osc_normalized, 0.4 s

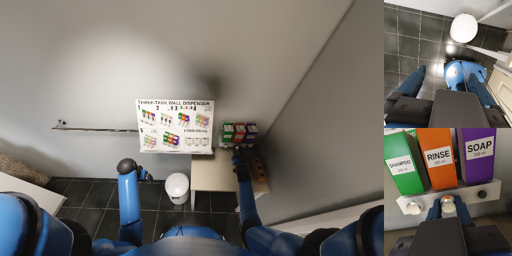R 632 -303 153, 100 0 0, 0 -100 0, 33. L 382 300 166, 10 0 -99, 0 -100 0, 94. Base. Camera 109 3 926, 68 2 -74, 3 -100 0

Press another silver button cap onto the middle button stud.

[0.071, 0.001, 0.001, 0.000, 0.000, 0.000, 1.00, 0.000, 0.000, 0.000, 0.000, 0.000, 0.000, -1.00, 0.000, 0.000, 0.000]
